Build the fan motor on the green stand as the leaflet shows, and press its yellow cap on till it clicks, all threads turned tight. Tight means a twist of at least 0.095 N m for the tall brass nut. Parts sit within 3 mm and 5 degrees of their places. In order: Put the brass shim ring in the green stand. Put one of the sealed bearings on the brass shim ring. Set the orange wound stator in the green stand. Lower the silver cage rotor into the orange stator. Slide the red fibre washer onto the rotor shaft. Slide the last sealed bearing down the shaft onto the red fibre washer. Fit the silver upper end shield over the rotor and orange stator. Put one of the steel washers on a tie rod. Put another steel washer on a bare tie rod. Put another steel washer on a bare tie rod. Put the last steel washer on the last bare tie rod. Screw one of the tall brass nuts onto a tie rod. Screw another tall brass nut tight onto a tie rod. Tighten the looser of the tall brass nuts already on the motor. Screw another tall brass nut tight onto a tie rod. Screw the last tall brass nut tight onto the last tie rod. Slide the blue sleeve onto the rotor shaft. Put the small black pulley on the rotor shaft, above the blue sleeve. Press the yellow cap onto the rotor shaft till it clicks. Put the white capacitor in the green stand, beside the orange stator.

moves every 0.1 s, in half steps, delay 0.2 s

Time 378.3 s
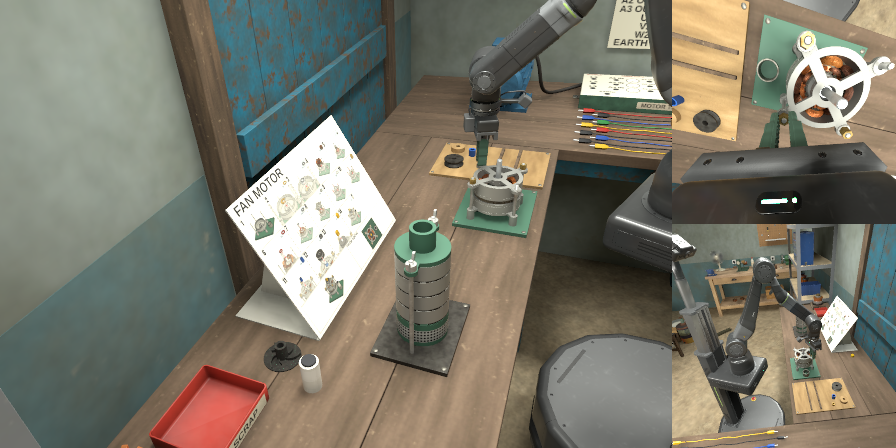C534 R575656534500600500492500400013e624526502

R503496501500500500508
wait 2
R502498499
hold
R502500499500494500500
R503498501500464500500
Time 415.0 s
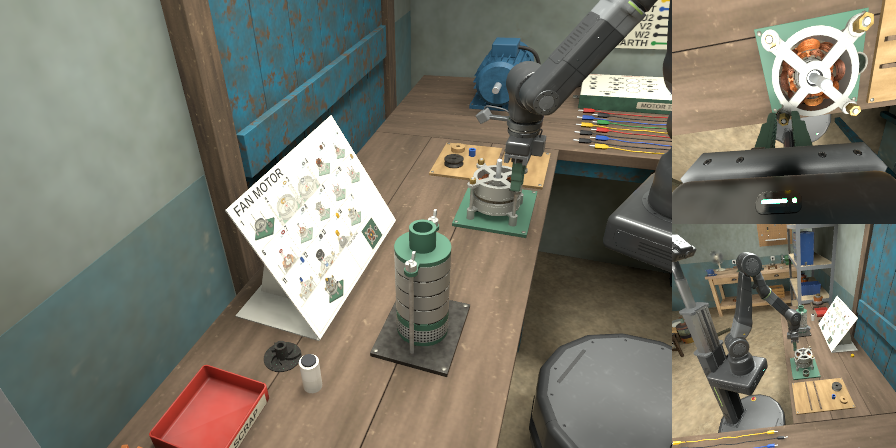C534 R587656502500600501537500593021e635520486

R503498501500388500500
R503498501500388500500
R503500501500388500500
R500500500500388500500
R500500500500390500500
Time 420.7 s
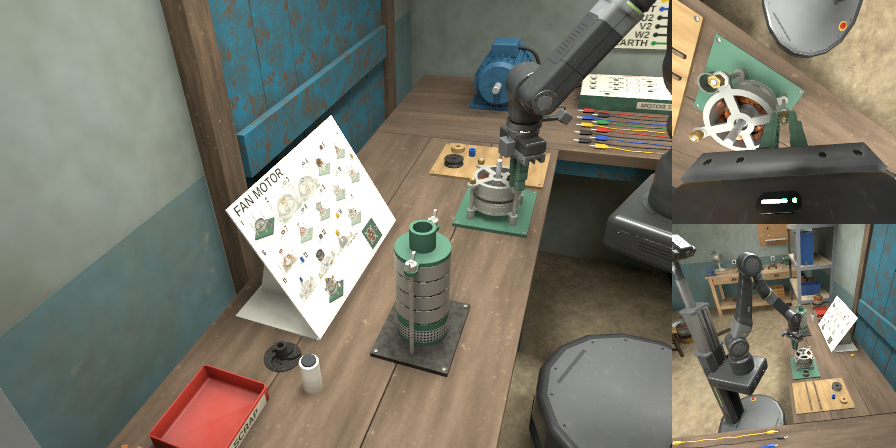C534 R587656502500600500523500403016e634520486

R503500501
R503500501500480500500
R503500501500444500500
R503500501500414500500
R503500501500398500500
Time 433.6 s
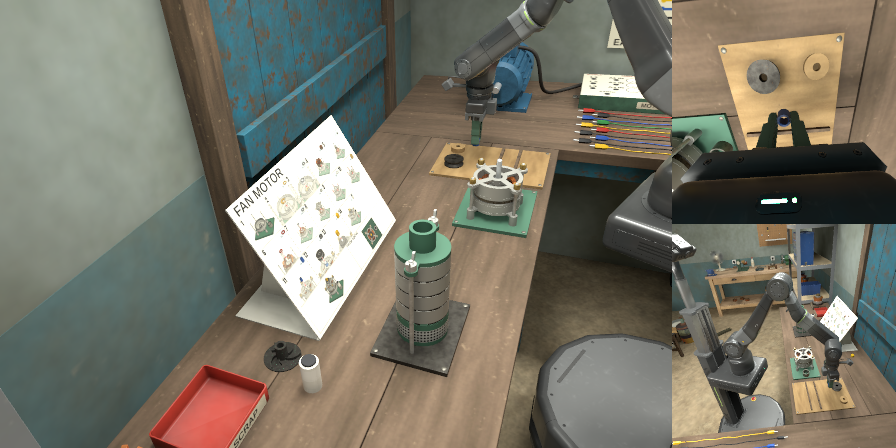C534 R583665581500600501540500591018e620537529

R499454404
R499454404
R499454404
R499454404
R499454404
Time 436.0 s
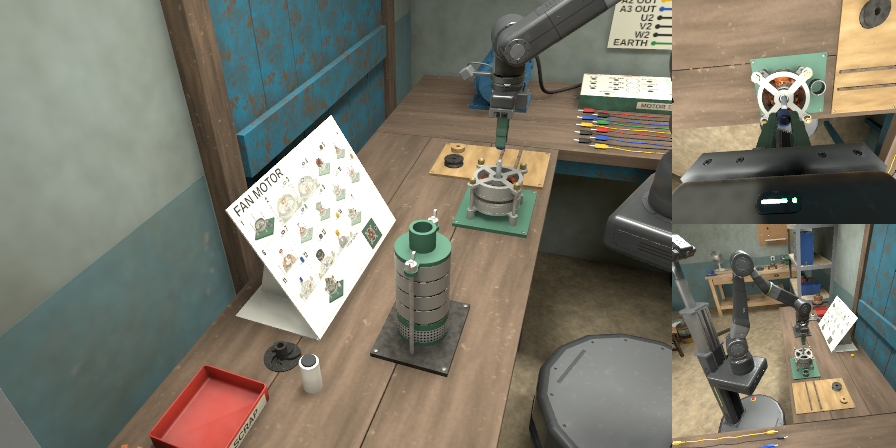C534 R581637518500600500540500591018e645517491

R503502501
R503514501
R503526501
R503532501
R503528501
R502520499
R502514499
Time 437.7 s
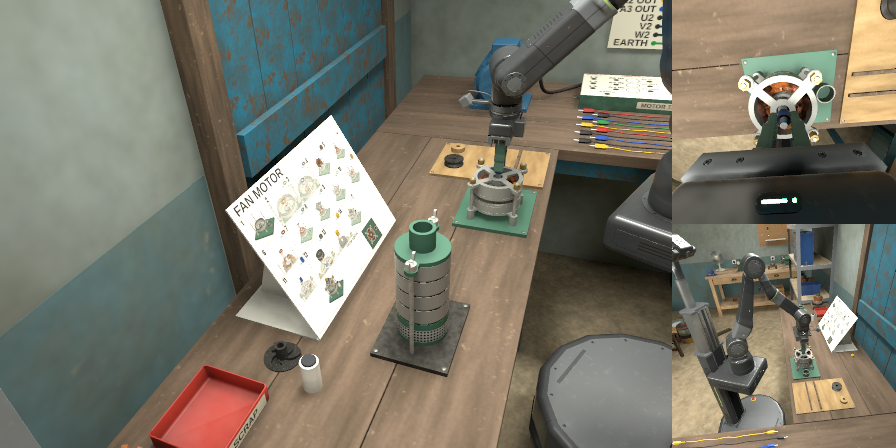C534 R581654518500600500540500591018e631521493

R503504501
hold
hold
R503502501500500500510
hold
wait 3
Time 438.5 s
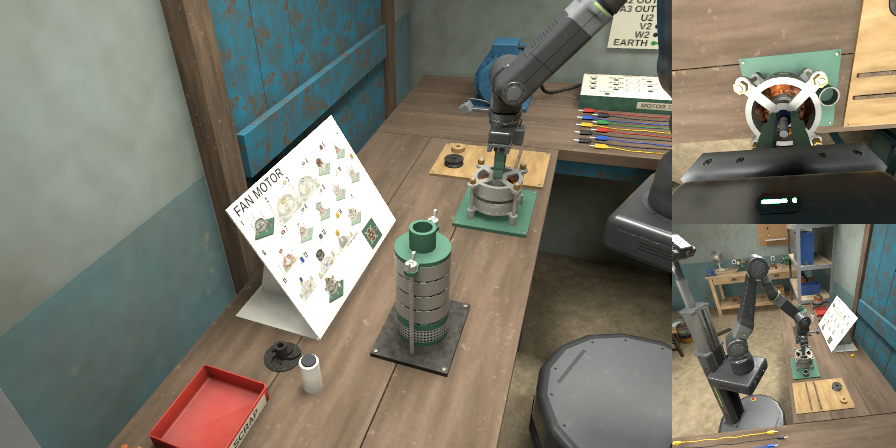C534 R581657518500600500540500591018e629522493

hold
R503490501
R503476501
R500458500
R500442500
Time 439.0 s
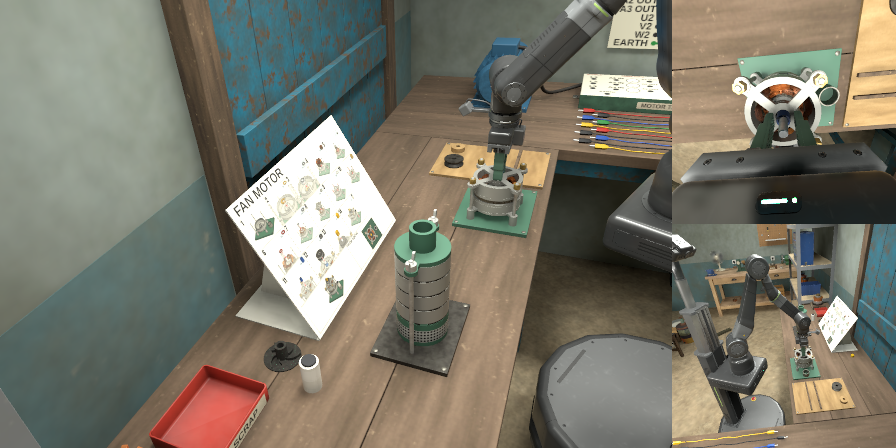C534 R581657518500600500540500591028e629522493

R502440503
R503452508
R496470524500500500540
R490490549
R486508572
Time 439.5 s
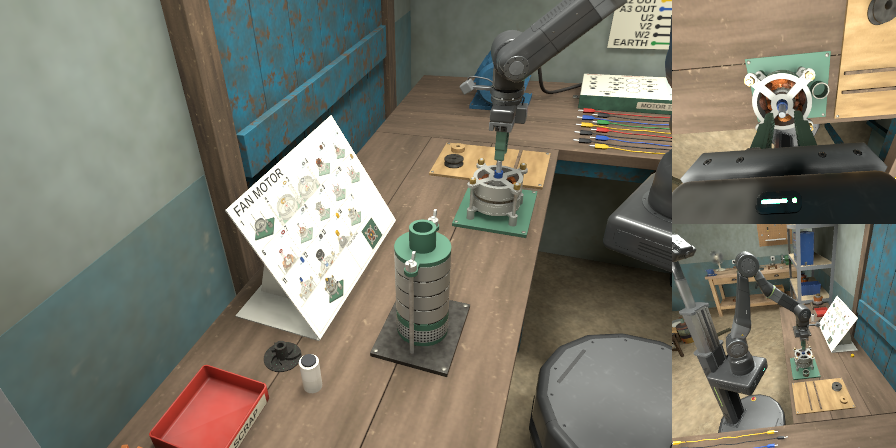C534 R581644519500600500540500591028e640518492

R482522589
R480530597
R482534599
R482536599
R480538597
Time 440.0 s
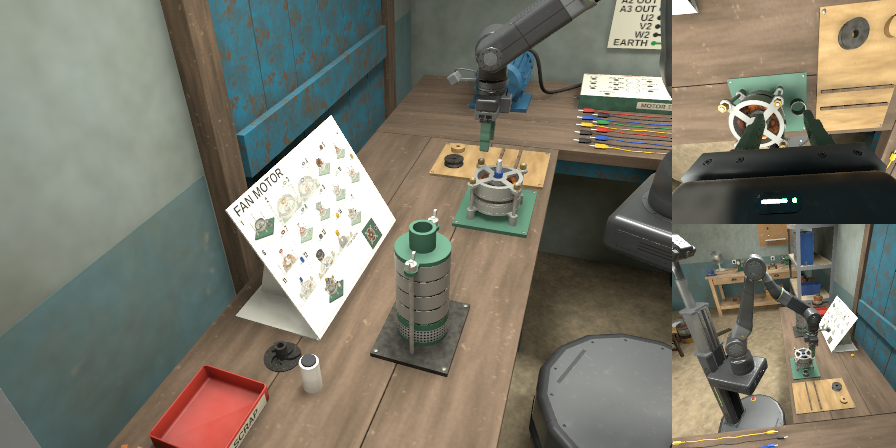C534 R578645535500600500540500591056e631522501

R482540596
R483542593
R483542591
R483544586
R486546572
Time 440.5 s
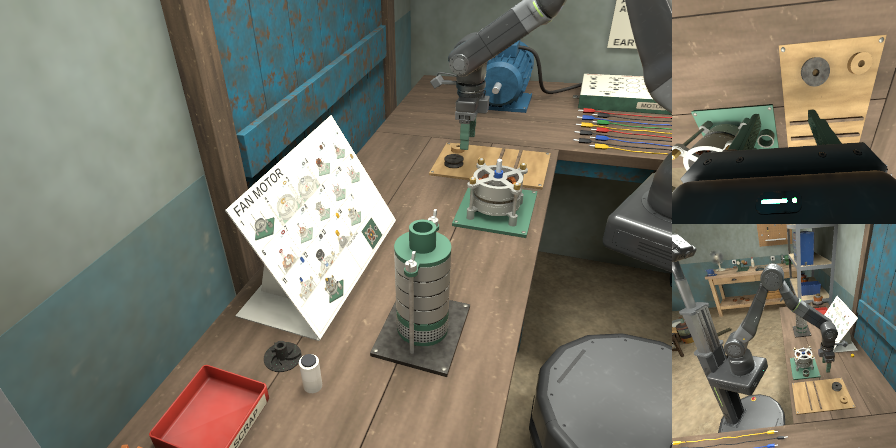C534 R572657564500600500540500591068e618533518

R489546554
R494538532
R500530514
R501518502
R502508499
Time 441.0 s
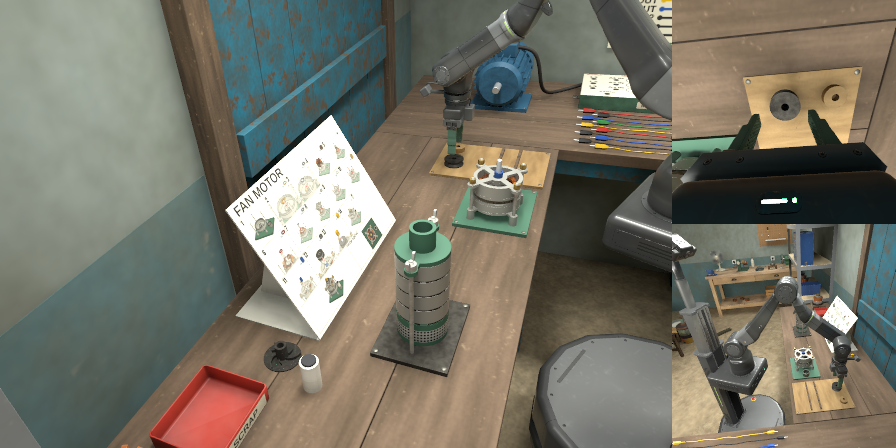C534 R568669582500600500540500591068e610545531

hold
R502498499
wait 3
R501498497
hold
hold
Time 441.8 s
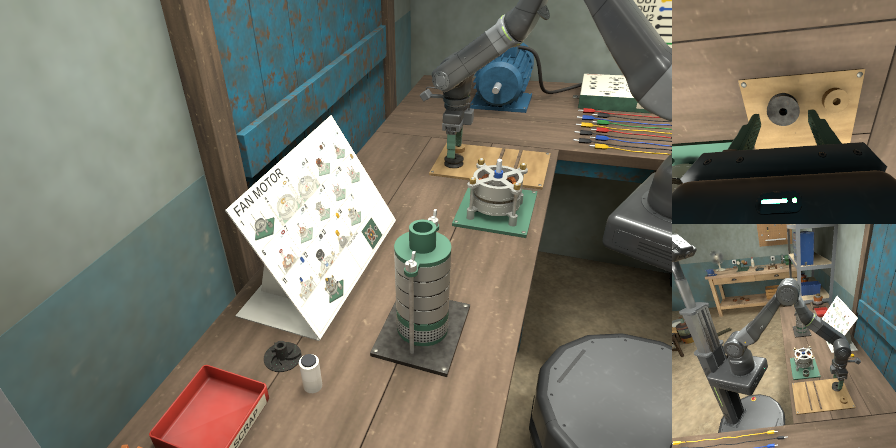C534 R568672582500600500540500591068e609546532

hold
R502510499
R502522499
R503532498
R502534499
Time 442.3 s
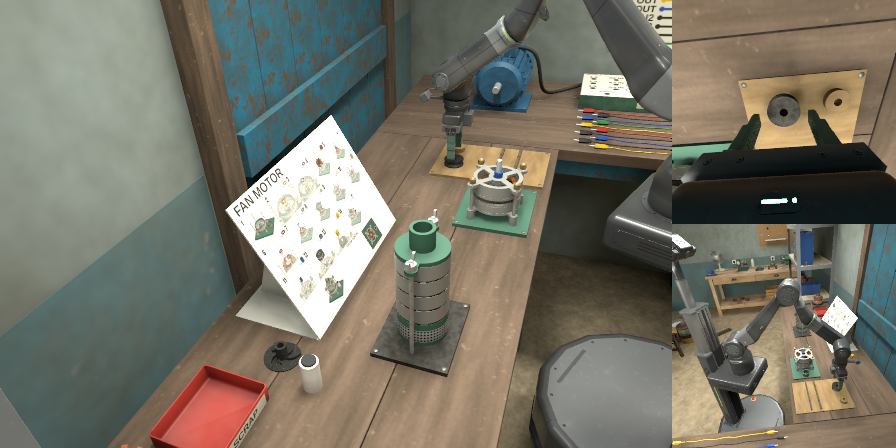C534 R568673582500600500540500591068e609547532

R502528499
R502518499
R502508499
hold
hold
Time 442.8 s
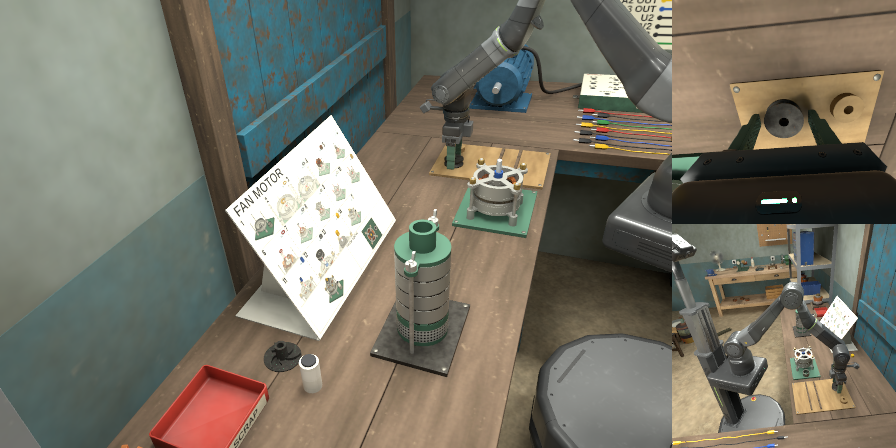C534 R568681582500600500540500591068e606551534

R502498499500500500460
R502498499500500500460
R502498499500500500460
hold
R502500499500500500460
R502500499500500500490
R502500499500500500490
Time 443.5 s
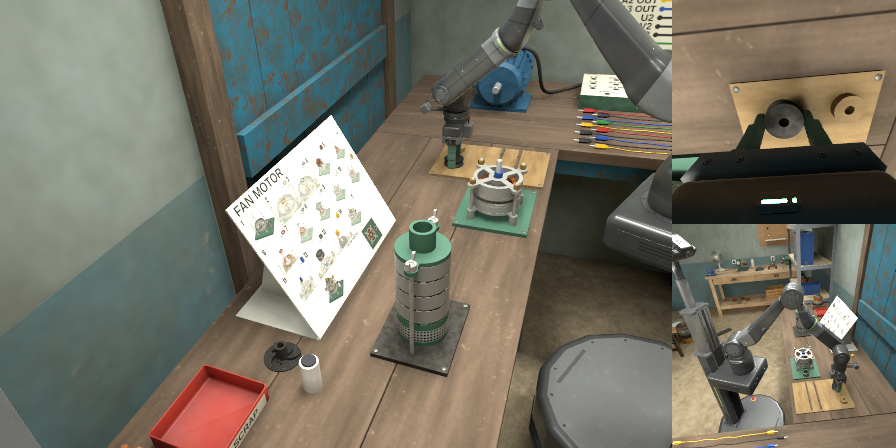C534 R568681582500600500540500591054e606551535

R502500499500500500490
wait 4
R502484499
R502466496
R505446485
R507432470
R511426446
R517428428
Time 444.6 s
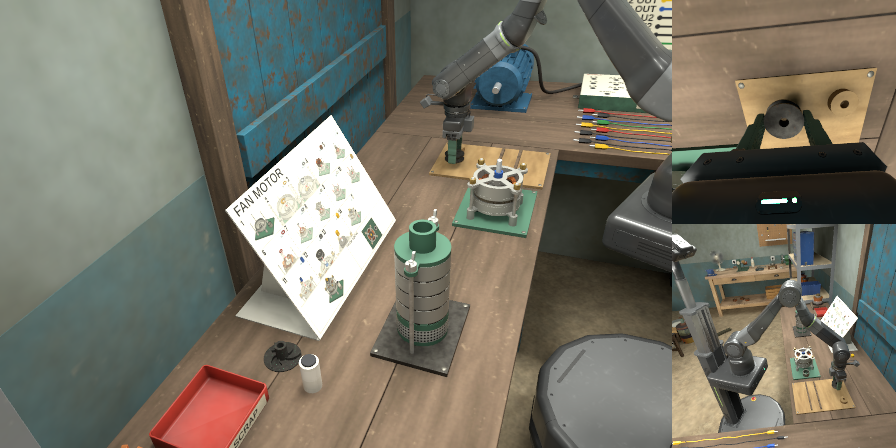C534 R568675581500600500540500591054e608547532

R518434416
R519440410
R520446407
R522450406
R521452405
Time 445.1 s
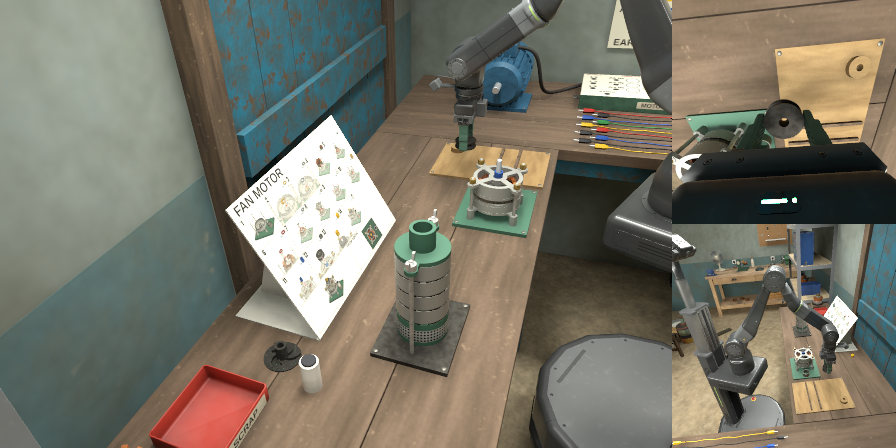C534 R572657561500600501540500591054e619532516

R521452405
R522456404
R522460406
R520468415
R517476428
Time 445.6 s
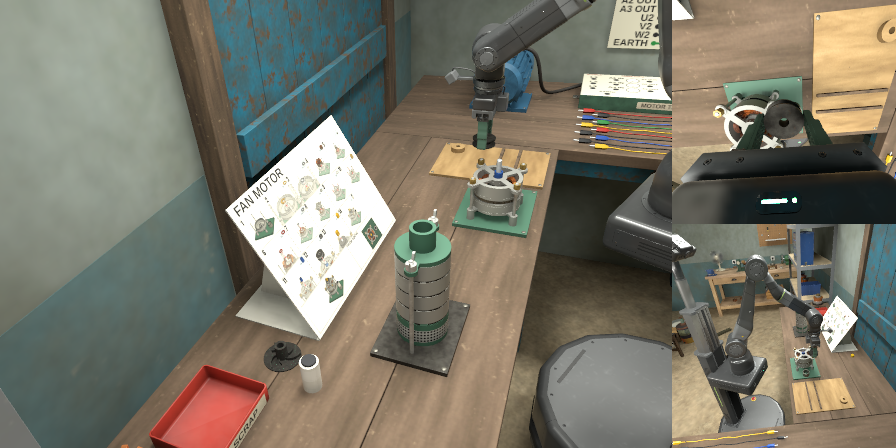C534 R577645536500600501540500591054e633521500

R513490445
R509504461
R504516481
R501520494
hold
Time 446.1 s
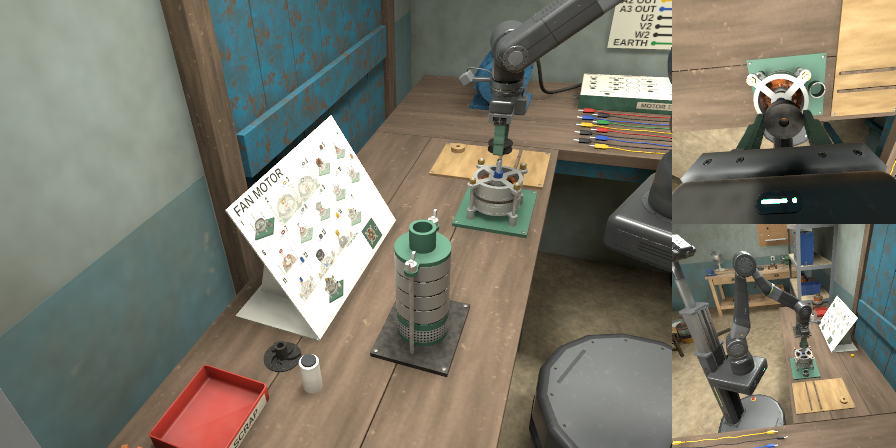C534 R581641518500600500540500591054e642517491

hold
R503498501
hold
hold
hold
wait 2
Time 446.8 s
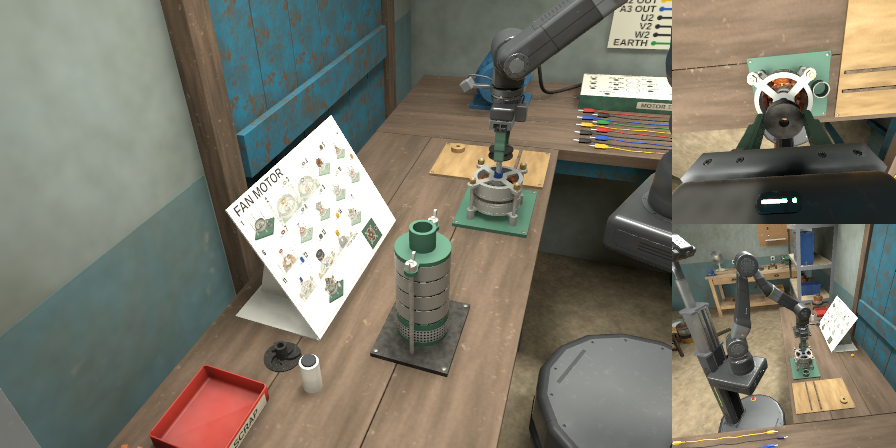C534 R581643518500600500540500591054e640518491

R501500502
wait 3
R502504499
R502512499
R503514501
R503510501
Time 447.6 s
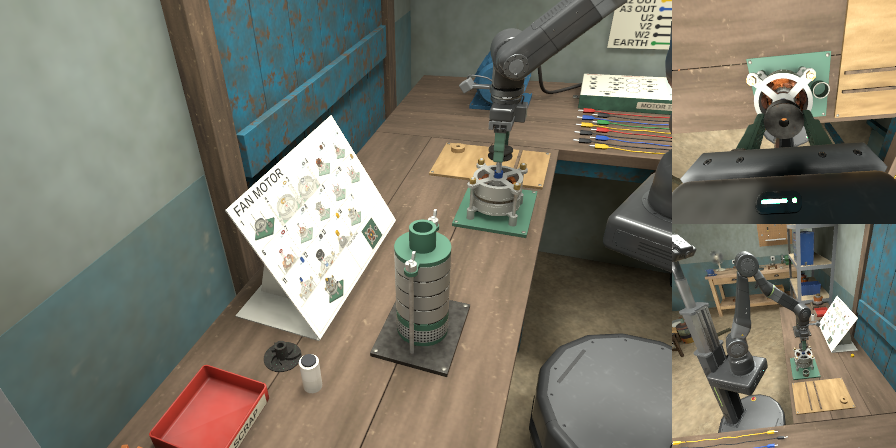C534 R581644518500600500540500591054e639518492

hold
hold
hold
R502508499
R502520499
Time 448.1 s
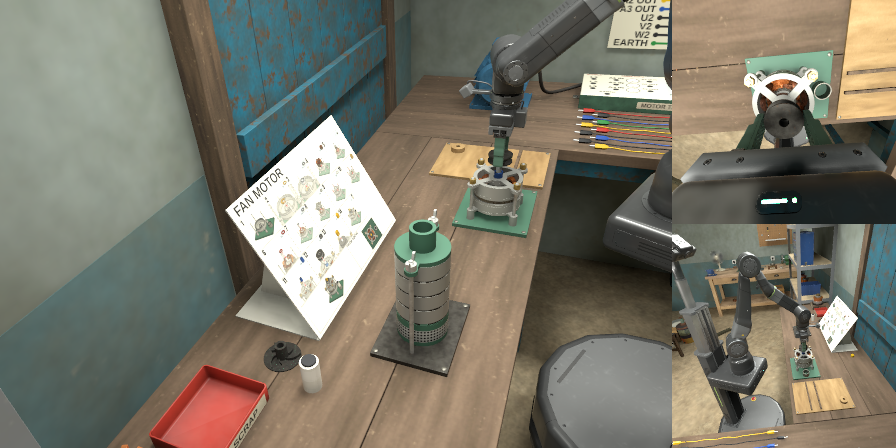C534 R581647518500600500540500591054e637519492

R501526502
R501526502
R503520501
R502512499
hold
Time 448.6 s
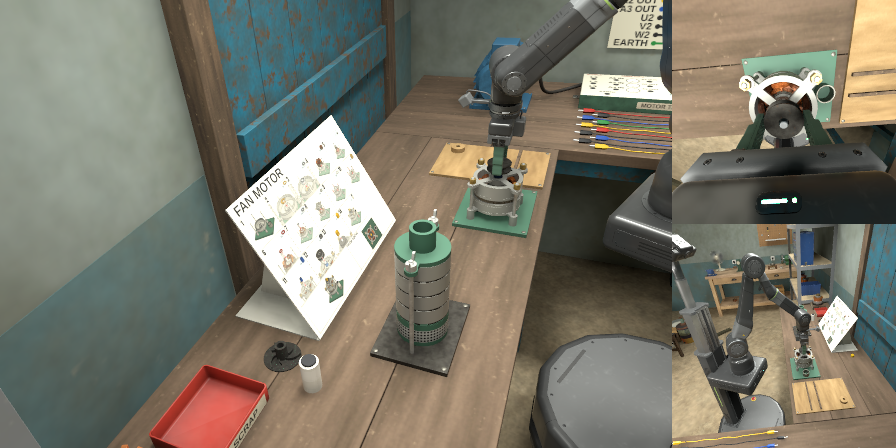C534 R581652518500600500540500591054e633521493

hold
R503502501500500500510
R503502501500500500508
hold
hold
R502490499
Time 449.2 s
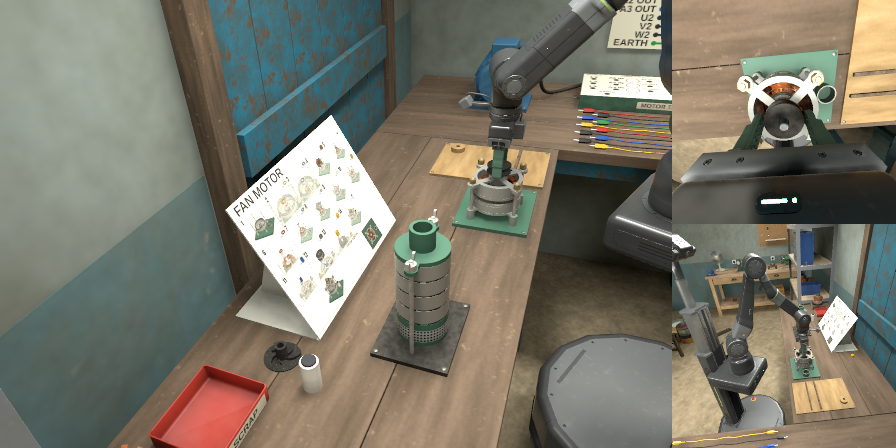C534 R581654518500600500540500591064e632521493

R502474499
R498464501
R495462503500498500500
R478474509498492501478
R452490518495484503500
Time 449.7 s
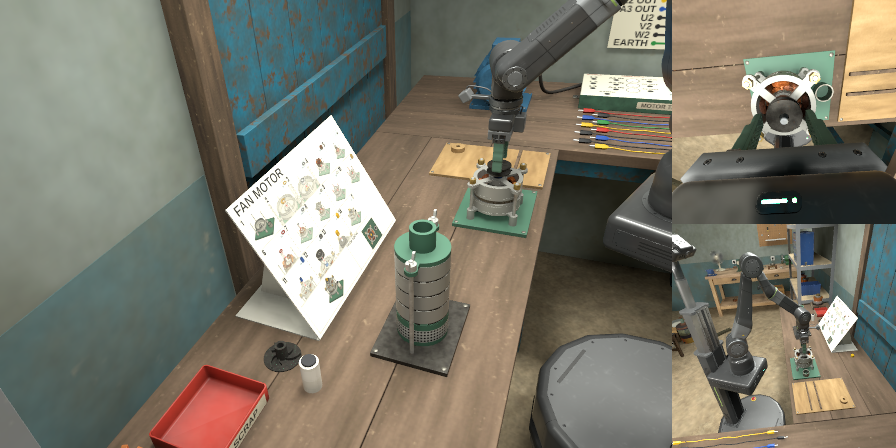C534 R581649518500600500540500592062e635520492

R427506527493472504500
R410518533493460507500
R400524536492452510500
R396526537491444513500
R396528537492440514500
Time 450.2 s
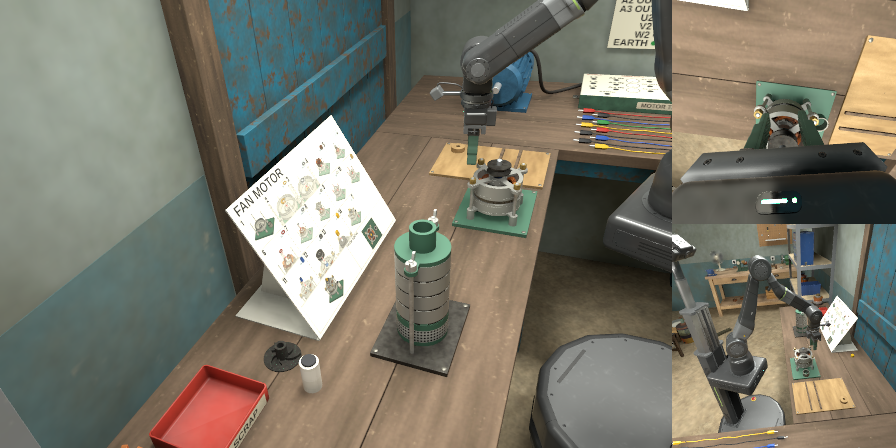C534 R566648523497600496521505598040e626524496

R397530536492438517500
R400530536493438519500
R400530536494438520500
R399530535495440522500
R399532535498444523500
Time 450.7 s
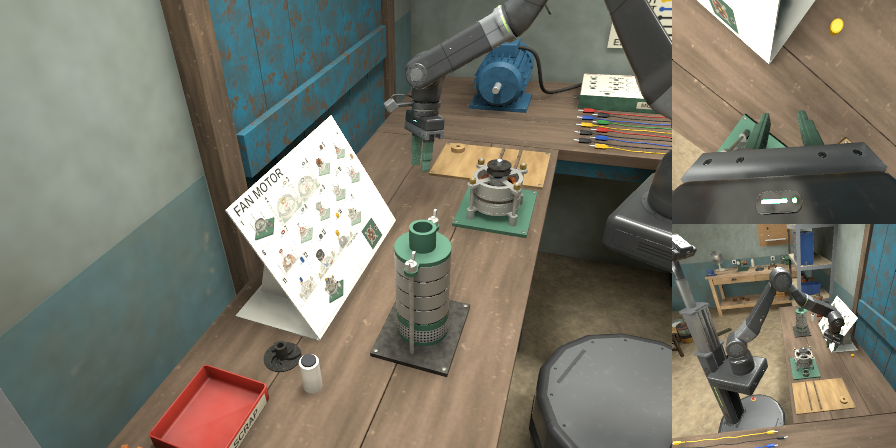C534 R535657534489598483460512591040e606539507

R402530535498450523500
R406530535498456520500
R419530529500466514500
R437530523499478510500
R459528514500488507500
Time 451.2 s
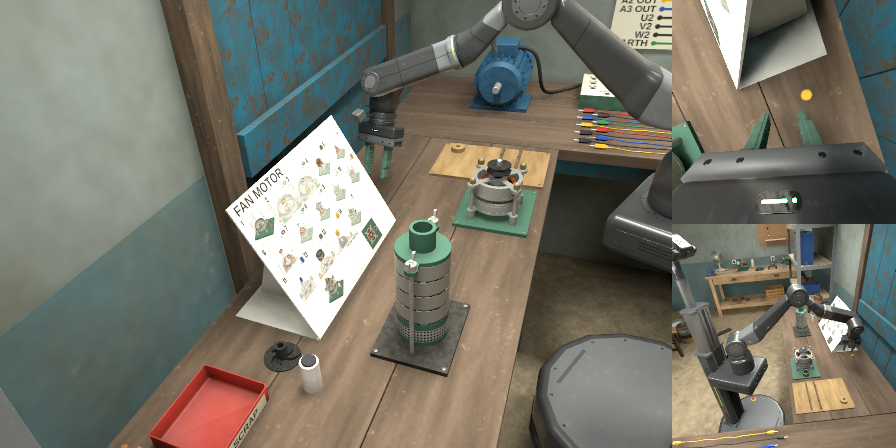C534 R508666544482595473422503562040e589560517

R482526504
R496518498
hold
hold
hold
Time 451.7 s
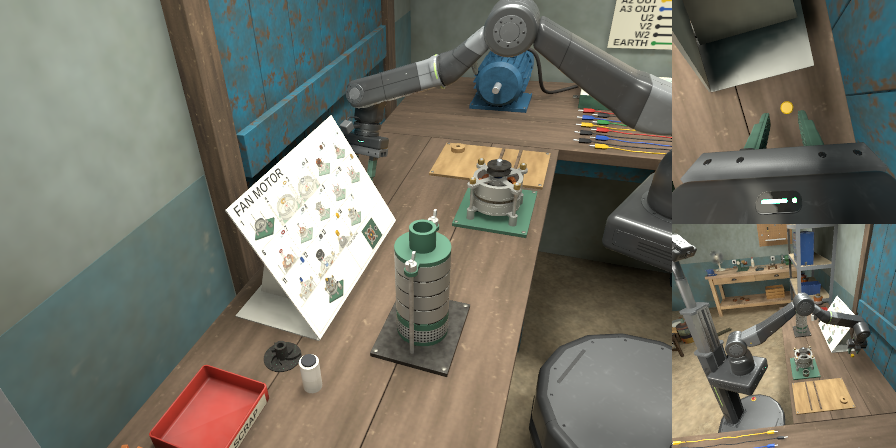C534 R500673546481594472417500556040e582573520

R502498499
hold
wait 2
R499508498
R493520497
R490532495
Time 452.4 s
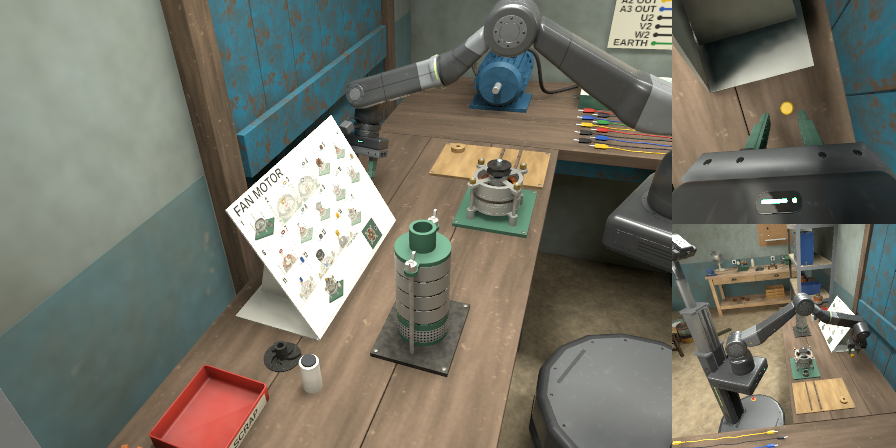C534 R500673546481594472417500556040e582573520

R491536494
R496528493
R499516494
R500506496
hold
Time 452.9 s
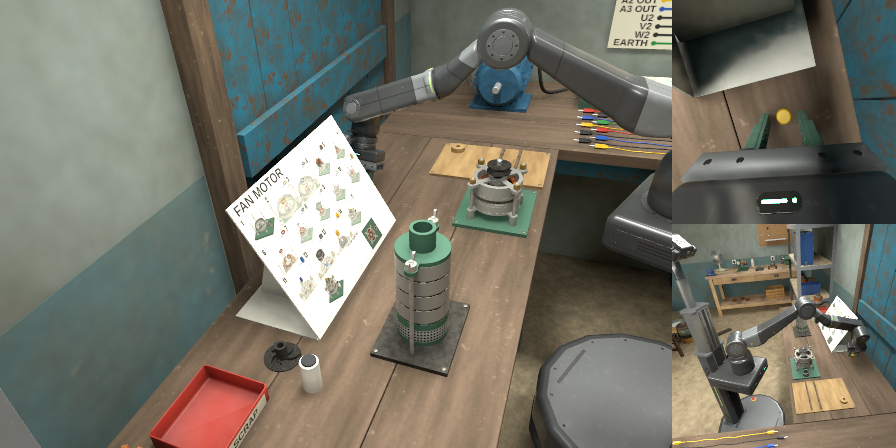C534 R498681544481594472417500556040e579579520

hold
R503498501500500500460
hold
hold
hold
hold
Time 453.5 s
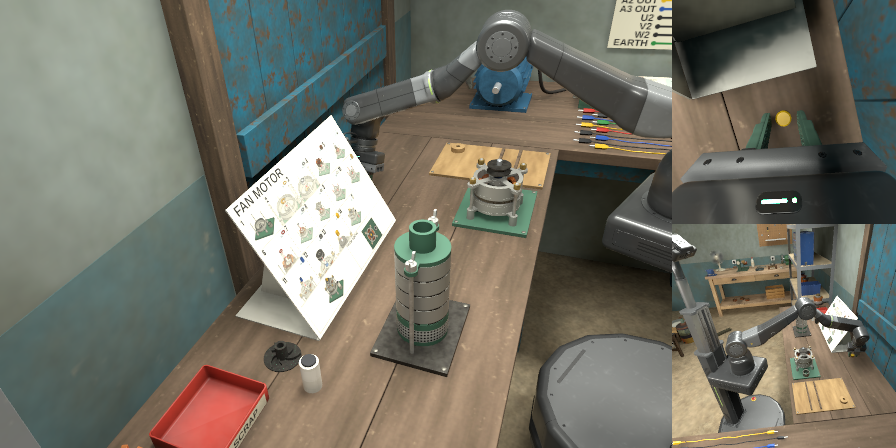C534 R497682544481594472417500556025e579580520

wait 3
R504484502
R508468505
R515452502500502500500
R527446495500506500500
R552444484501514497500
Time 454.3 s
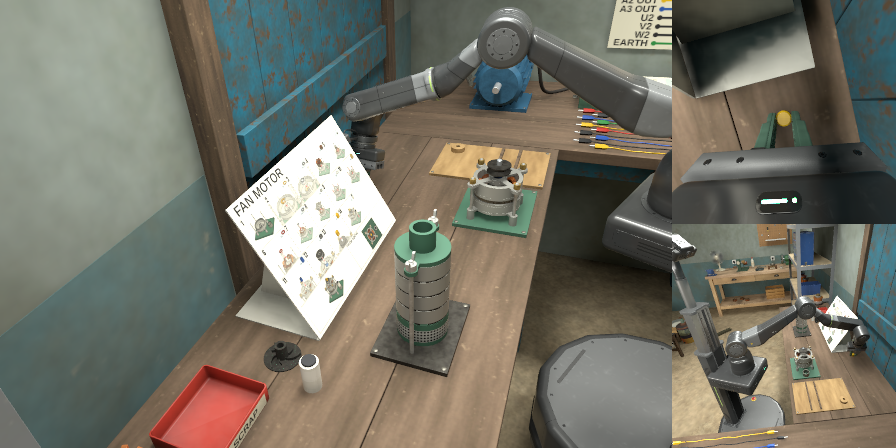C534 R498680544481594472417500556021e579578520

R574444475502524496500
R588446471504534495500
R594450470505540492500
R596454468503546493500
R599456469504550495500
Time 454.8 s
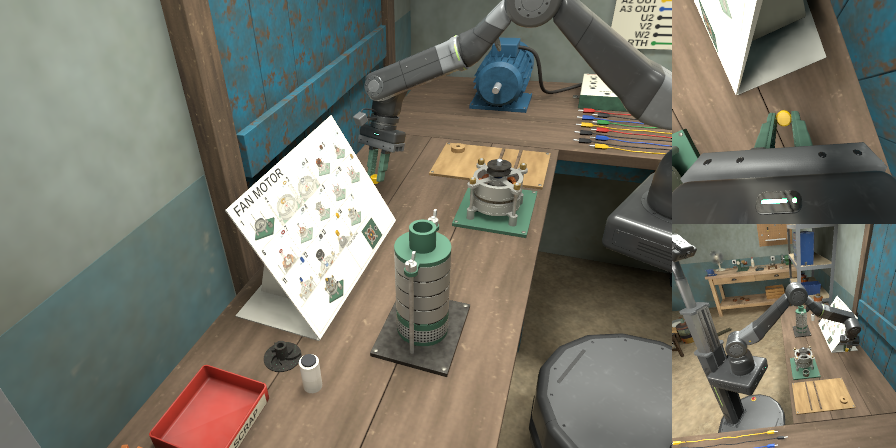C534 R513665540478595477428501570021e591555514

R599458469504554495500
R599458469502556496500
R597458470502558499500
R599458469501556502500
R599458469502554503500
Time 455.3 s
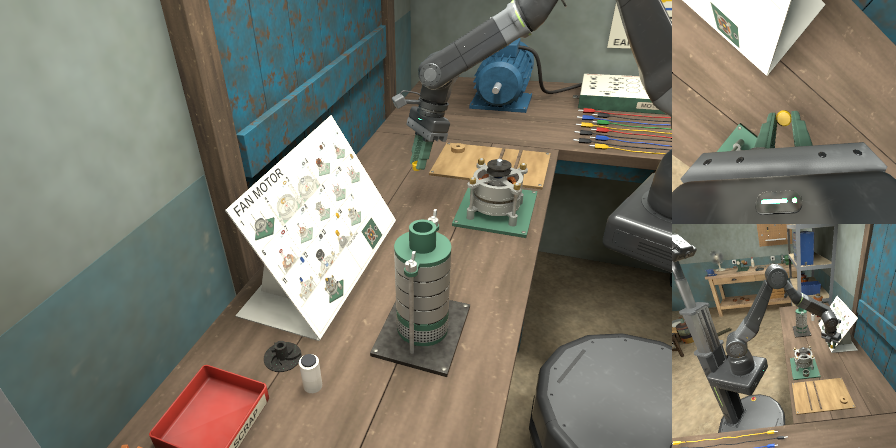C534 R538653532475596491469500595021e612533503

R599458469502554503500
R596458468500550504500
R594460470499544506500
R585464473499536506500
R571470477499526506500
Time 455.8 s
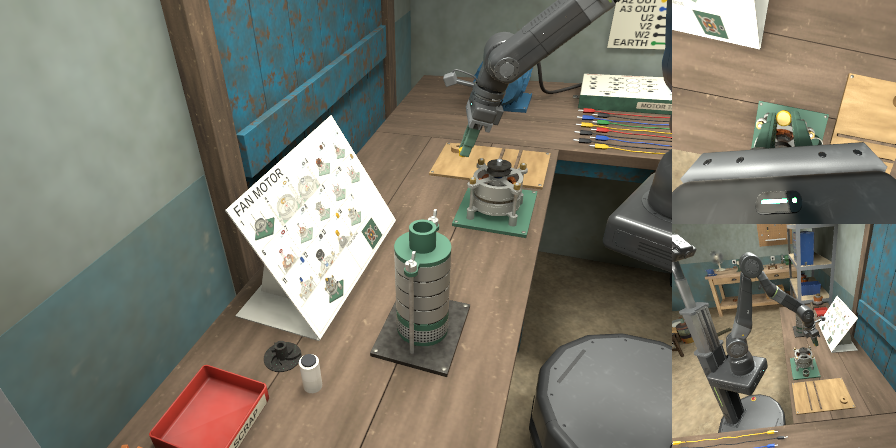C534 R564642523471595507518499598021e638519492

R553478483499518503500
R538486488501512502500
R517502494
R501512502
R495512503
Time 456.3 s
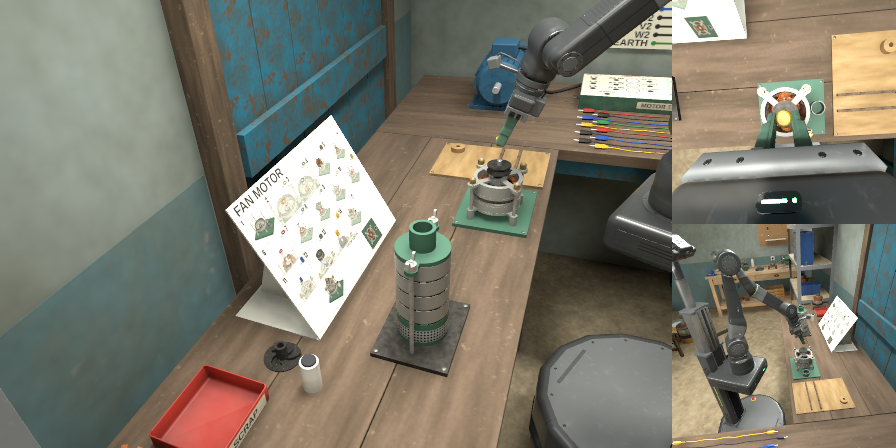C534 R581635518469594513540500592021e659514487

hold
hold
hold
hold
hold
R501500502
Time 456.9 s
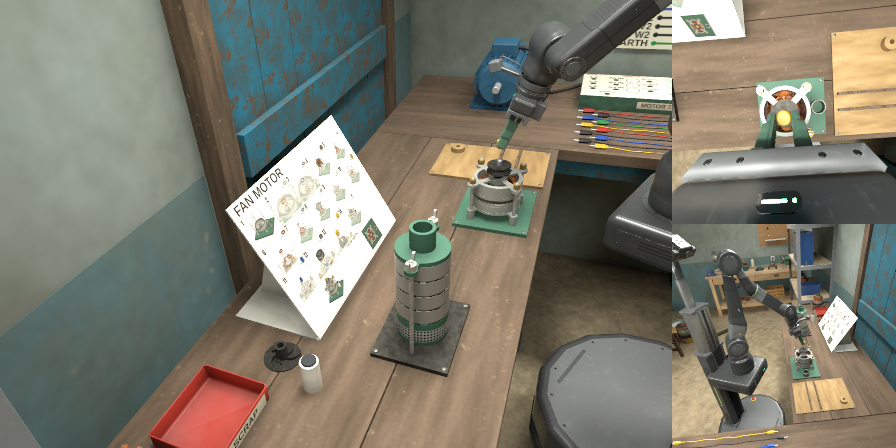C534 R581637518469594514540500592021e657514488

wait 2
R501500502
hold
R500502500
R500516500
R501532502
R501536502
R500532500
R502524499
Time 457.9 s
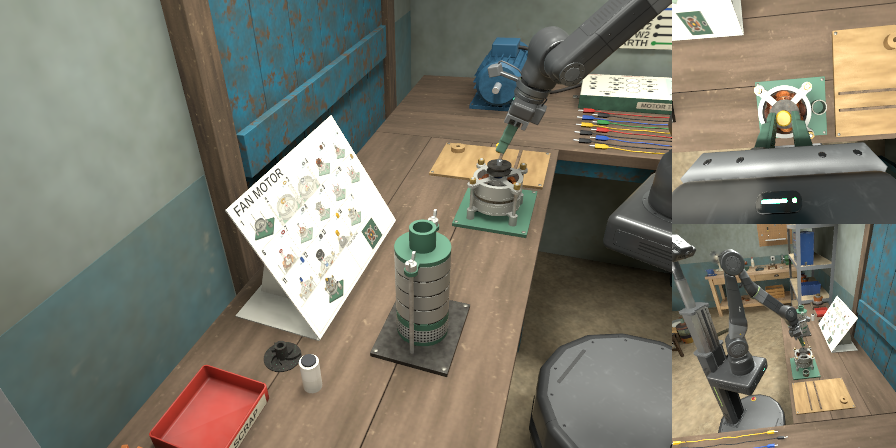C534 R581640518469594514540500592021e654515488

R503516501
R503512501
R500512500
R500508500
hold
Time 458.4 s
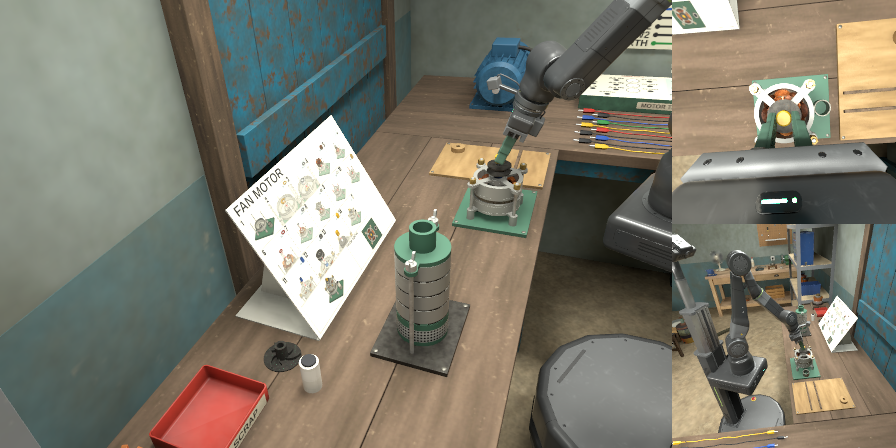C534 R581647518469594514540500592021e647516489

hold
R501508502
R501512502
R503516501
R503520501
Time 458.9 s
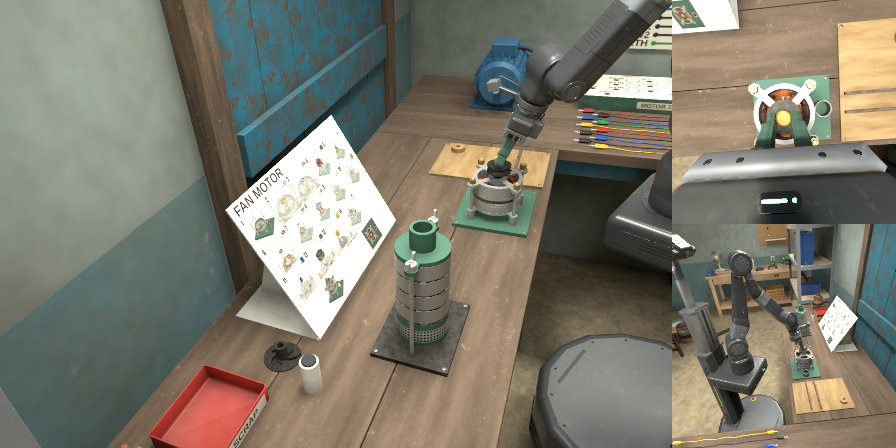C534 R581648518468594514540500592021e646516489

hold
R501518502
hold
hold
R501508502
R501498502
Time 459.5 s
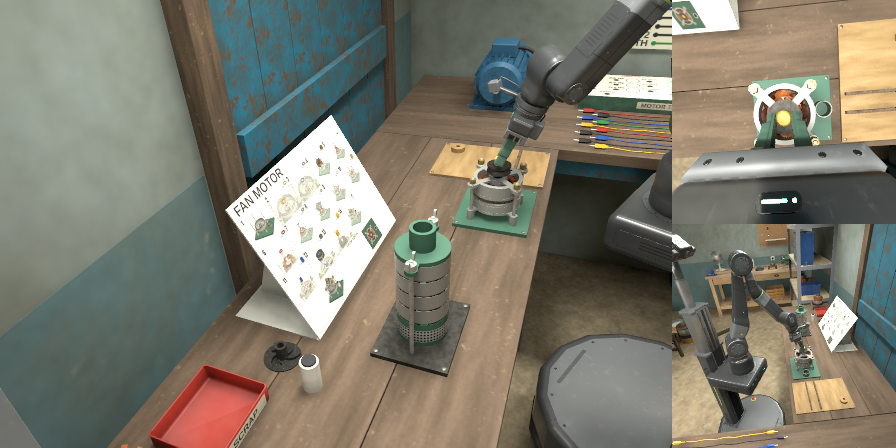C534 R581648518468594514540500592021e645516489

R501496502
hold
hold
R503496501500500500510
R503496501500500500509
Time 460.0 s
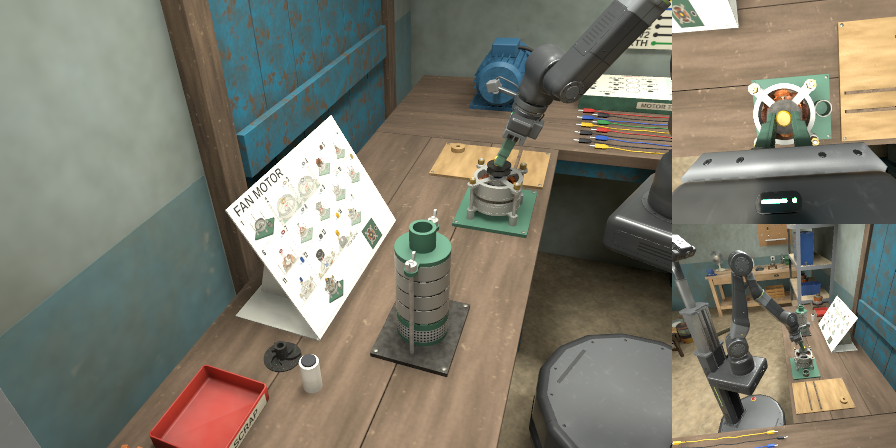C534 R581648518469594514540500592021e646516489

hold
hold
hold
hold
R502494499
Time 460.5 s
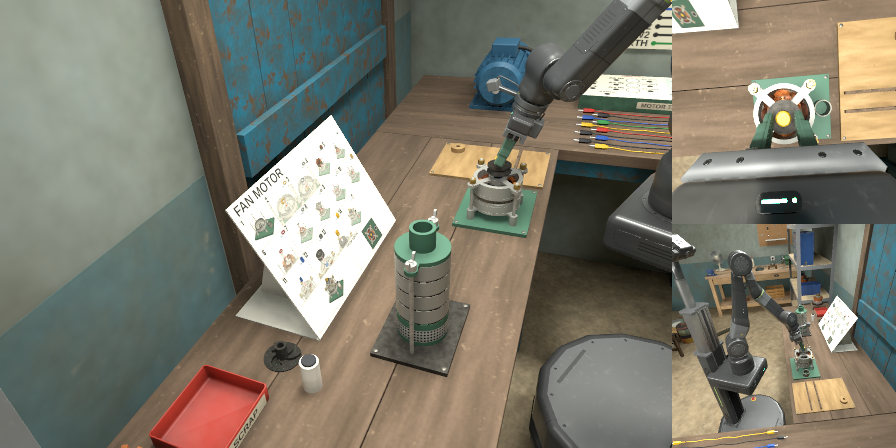C534 R581647518469594514540500592030e646516489

R506480499
R507468496
R501464494
R483470485499500498522
R462480469
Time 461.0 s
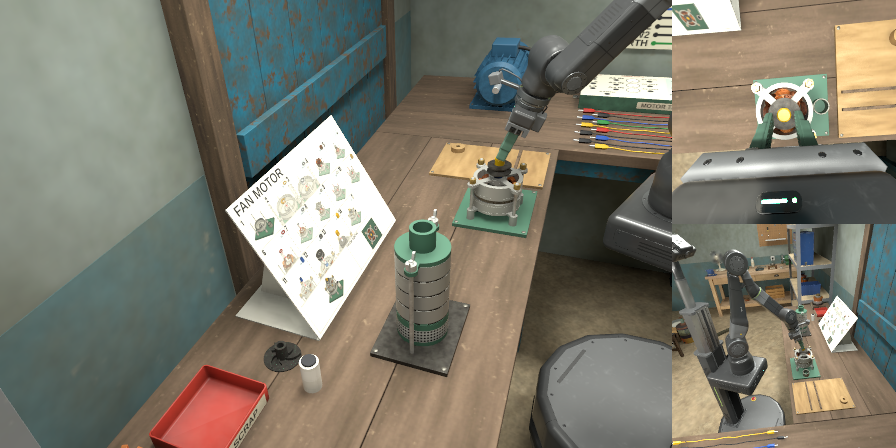C534 R582644518469594514540500592030e651515488

R444494452498500497500
R430502440497500495500
R421504434496500493500
R419508430495500492500
R419510430496500490500
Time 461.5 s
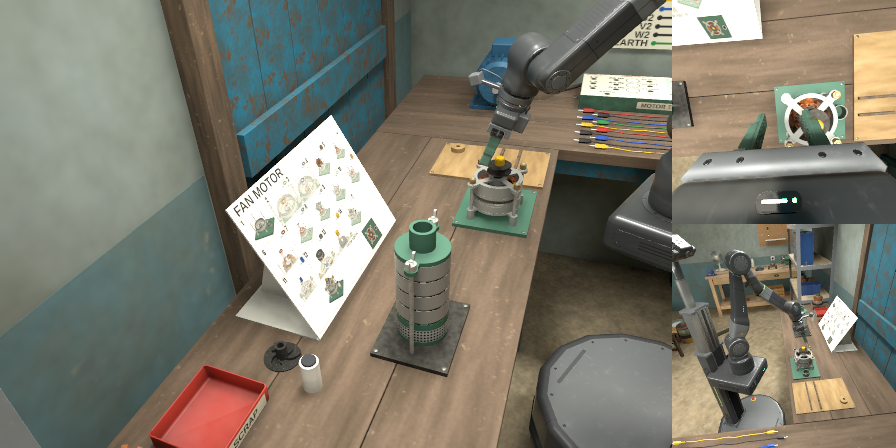C534 R568640506472595512540500592052e647516486

R420510432496500490500
R420512432494500490500
R420512432494500490500
R422512431494500490500
R422512431494500490500
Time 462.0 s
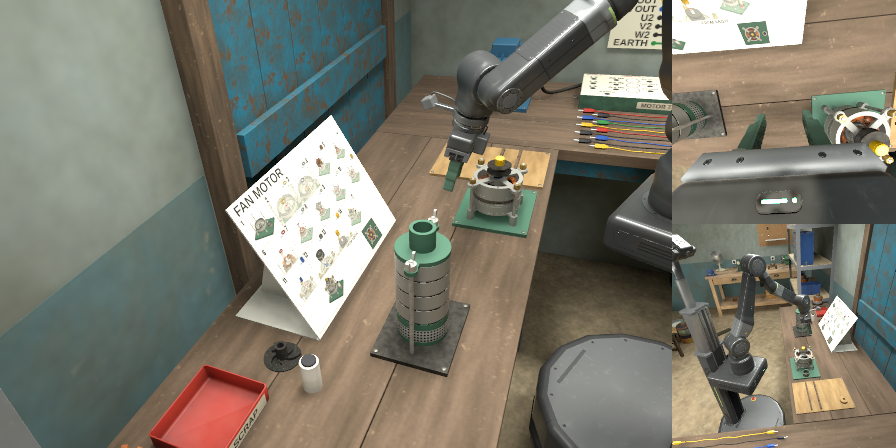C534 R546643487482598508541500591052e628523479

R423514433495500492500
R421514434495500492500
R422514431495500492500
R420514432496498490500
R423512433495498492500
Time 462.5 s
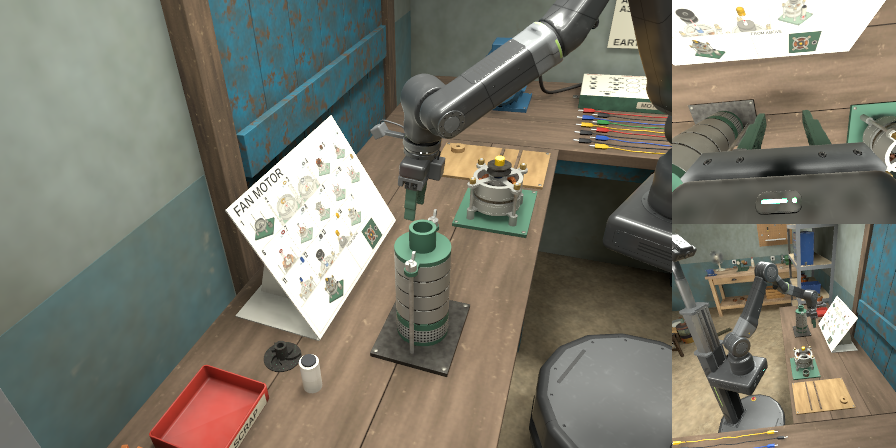C534 R524647469492600504541500591052e608536470

R425512436496500493500
R435510444497500495500
R444510452498500497500
R458504463
R472502475497500499500
